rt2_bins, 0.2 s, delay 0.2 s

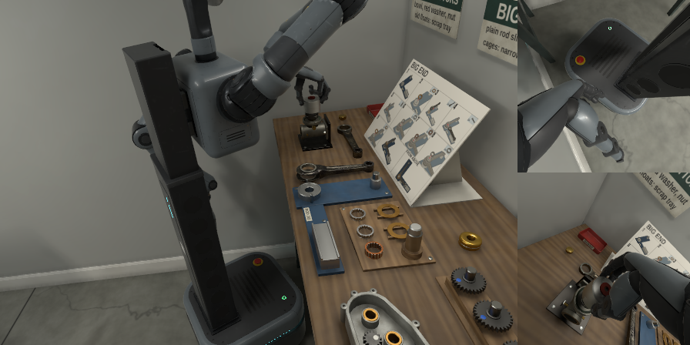R 391 -12 1026, 0 0 -100, 95 -33 0, 51, tips 16 13 123, 27 80 125, 6 80 124, -13 41 61. L -62 238 469, -75 -5 -66, -62 42 67, 96, tips 17 13 122, 29 -106 123, 6 -107 125, -18 -107 121. Base. Camera -265 -980 1501, 34 77 -54, 88 -46 -12

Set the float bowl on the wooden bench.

0 132 136 137 128 128 128 160 128 128 128 128 128 128 128 128 128 128 129 127 128 128 128 128 128 128 0 128 128 128 128 128 128 128 128 128 128 128 128 128 128 128
